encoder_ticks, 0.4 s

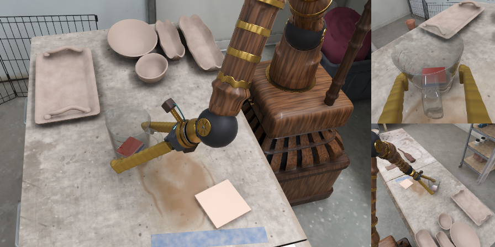R joints -44 31 117 -69 54 -40, 730 353 38, 57 -49 -65, -65 -76 0, 140. Camera 769 1012 837, -19 -65 -73, -97 25 3
1546,2403,3381,1260,2659,1590,140

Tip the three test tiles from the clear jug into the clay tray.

1548,2407,3383,1254,2655,1597,100
